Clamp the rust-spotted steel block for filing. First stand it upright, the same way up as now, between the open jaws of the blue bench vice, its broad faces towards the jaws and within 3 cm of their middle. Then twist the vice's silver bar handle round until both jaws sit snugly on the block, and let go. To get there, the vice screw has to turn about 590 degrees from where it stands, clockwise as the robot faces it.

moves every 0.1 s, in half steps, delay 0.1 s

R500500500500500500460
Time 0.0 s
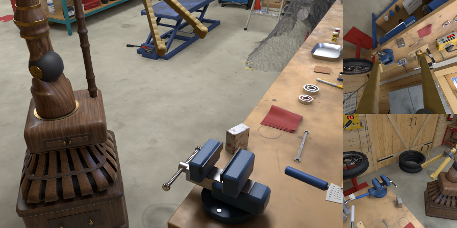C533 R506602508549564441582487555140

R495500497505506496460
R487500495510516490460
R475498488520528481500
R465500481530542471460
R457502474536552465466
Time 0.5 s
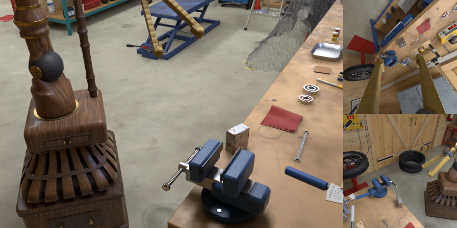C533 R501603505547566441588468534119

R455504470536558465500
R458508465536560465500
R464516462535560467500
R478524458535562467500
R495532456536562468500
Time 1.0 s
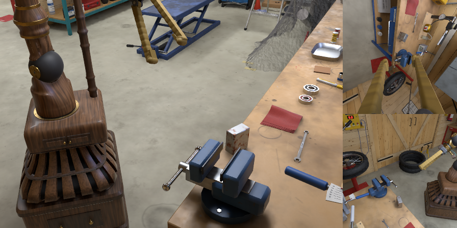C533 R492606495537572441573438471094

R513538457535562469500
R528542463534562468500
R539544467534564468500
R549544470534562468500
R548538476529554473500
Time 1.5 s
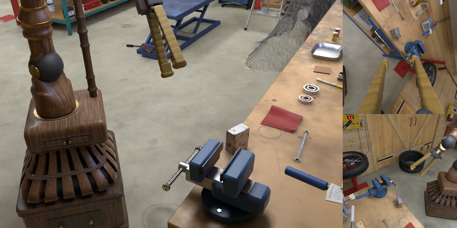C533 R500618485527581448521442421094

R527520488515530485500
R508506498
hold
hold
R501500498501502498500
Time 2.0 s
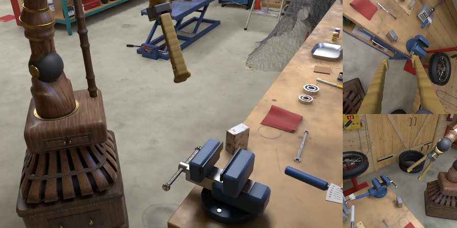C533 R503620484526583450506447416094

R508504493506510494500
R518510487510522490500
R536520481517538482500
R553530475524550474500
R570540473529558473500
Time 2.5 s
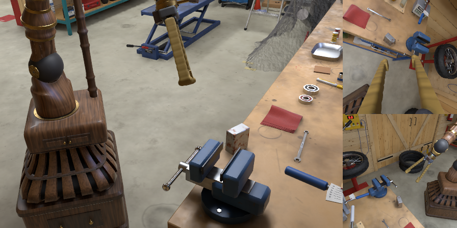C533 R511625480524586454476459412094

R584542476530562471500
R596548480529560473500
R603550484527554476500
R597550486522544480500
R586544486517536482500
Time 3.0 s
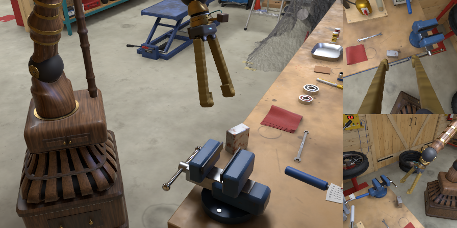C533 R536638475521591465428491432094

R562532487512526486500
R540522490508516490500
R519510495
hold
hold
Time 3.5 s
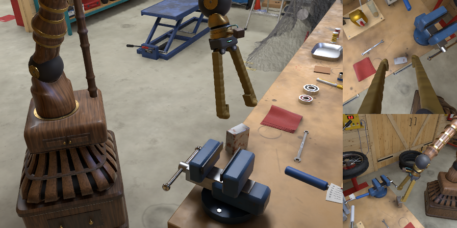C533 R546643472522592468418500442094

hold
R501514498
R501530494
R502546492500498500500
R502554492
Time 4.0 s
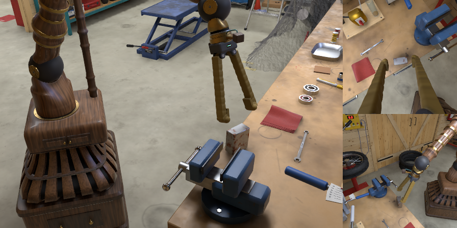C533 R546649471523592468419500441094

R503550490500498500500
R503538490
R504530493
R502524497
R501512498
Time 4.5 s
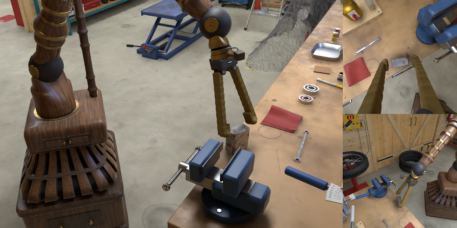C533 R547659470523592468419500441094

hold
R500500500
hold
R500500500500500500462
hold
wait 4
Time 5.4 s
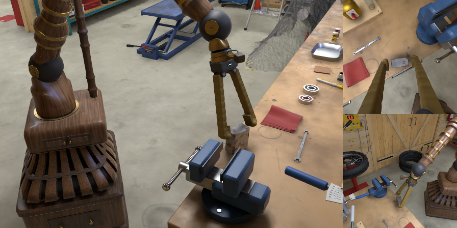C533 R547660469523592468419500441085

hold
hold
hold
hold
hold
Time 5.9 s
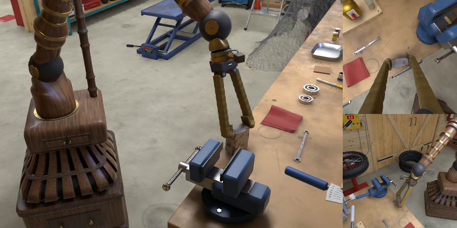C533 R547660469523592468419500441069

hold
R494488490
R490474481500498500500
R487448470500496500500
R486424467500494500500
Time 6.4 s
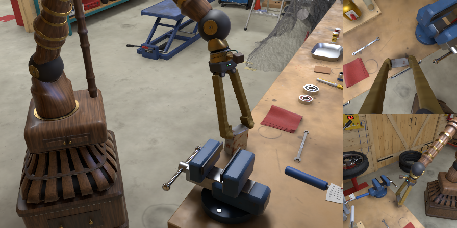C533 R546659467523592469420500440069

R485402464498492499500
R485400462498492499500
R485402462497490498500
R486408460497490498500
R486408460499490497500
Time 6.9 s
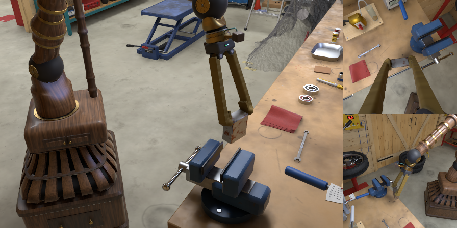C533 R541636457526592471425500434069

R485414457500490500500
R480420445498488499500
R476432436497488498500
R472450427497486498500
R470468419498484499500
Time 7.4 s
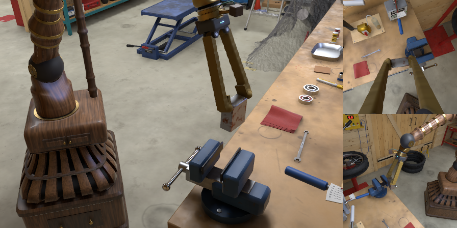C533 R536617442529592475433501426069

R470484414498484499500
R469496416497484501500
R470500422497486501500
R473500430498488499500
R482506454498490499500
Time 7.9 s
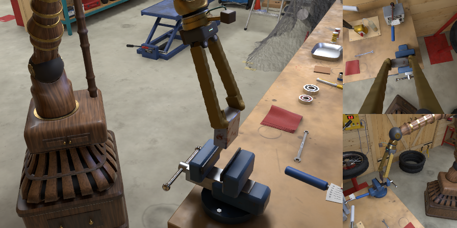C533 R529616420533592479445501416069

R491510479497494501500
R496506495
hold
hold
hold
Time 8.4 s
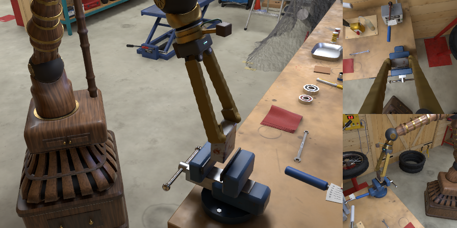C533 R527620415533592479448500414069

hold
hold
R496500503
R495510504
R498518503
R499522502
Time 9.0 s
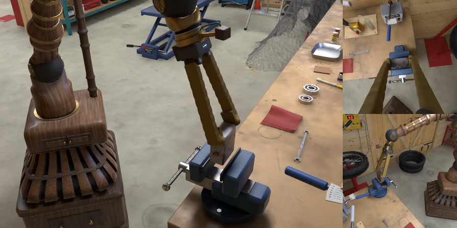C533 R527623416534592479448500414069

R497534501
R497540501
R496542503
R498538503
R499524502
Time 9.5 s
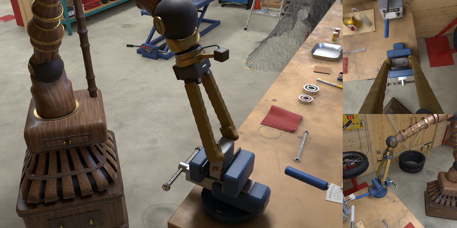C533 R527636416534592479448500414069

R497512501
R497498501
hold
hold
R497492501
hold
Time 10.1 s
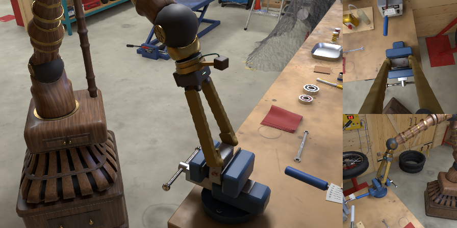C533 R527638416534592480448500414069

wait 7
R500498500500500500517
hold
hold
hold
hold
hold
hold
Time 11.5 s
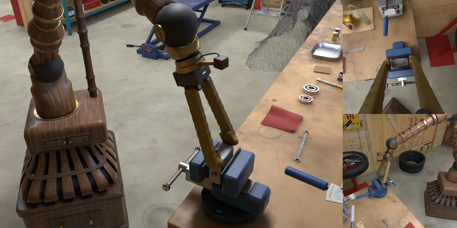C533 R527638416534592480448500414082

hold
R499494502
R500482500
R502472501
R502470501
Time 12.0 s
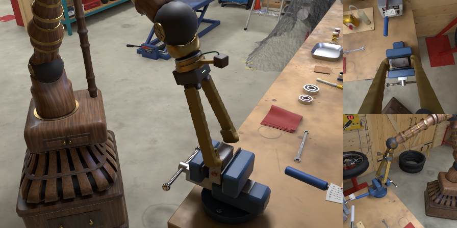C533 R527635416534592480448500414086

R500476500
hold
hold
hold
R483498509489502499460
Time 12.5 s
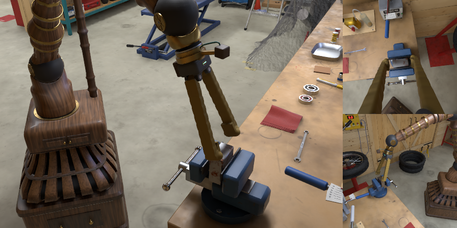C533 R527632416533592480448500414086

R464498519477502496460
R450496527465500489460
R444498531455498486500
R455498528461496488460
R476500519479496493460
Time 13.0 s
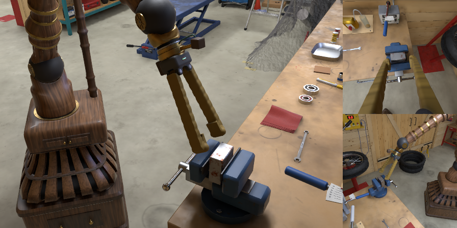C533 R516631422541580456448480417067

R488504509490498497460
R490502506493498496460
R492502507493498496460
R493502505493496496464
R493504505494496494500
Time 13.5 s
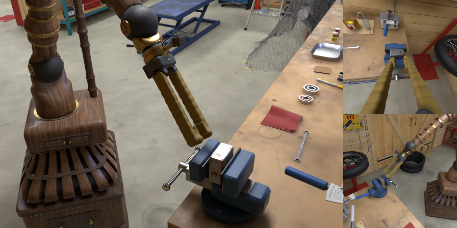C533 R513632424546573449449475418022

R489502503494498494500
R485502498492500498500
R484502496490500497500
R488502500491500495500
R495502509494496494500
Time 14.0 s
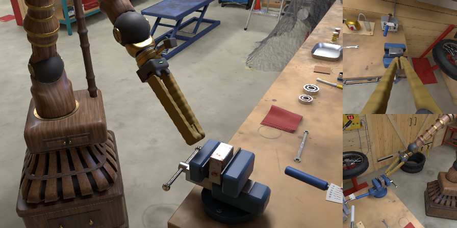C533 R510633424549567445449471419000

R498504512496494495500
R496504511497494494500
R493502508495494493500
R488504505494496494500
R480516503489494487500
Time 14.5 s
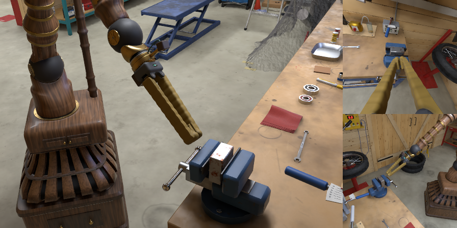C533 R508634427555561443451469419000

R473534508483488477500
R470544513481482469500
R472550505483480465500
R478554490488480464500
R480554478495484468500
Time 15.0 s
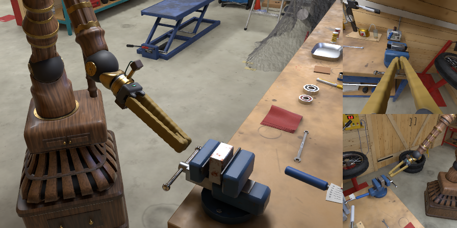C533 R502644428574538445454469417000

R484550468498490476500
R485548462499494486500
R485550464
R487554474
R492564486
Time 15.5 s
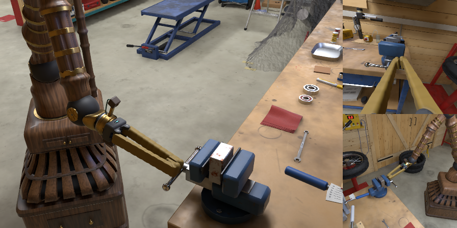C533 R498657420583526450456475414000

R502572501
R513572518
R523564536
R533548552
R539526561
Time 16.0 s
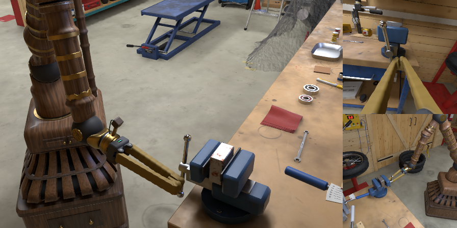C533 R500674423582525449455475414000

R542504565
R539480561
R536458554
R528440541
R516430525
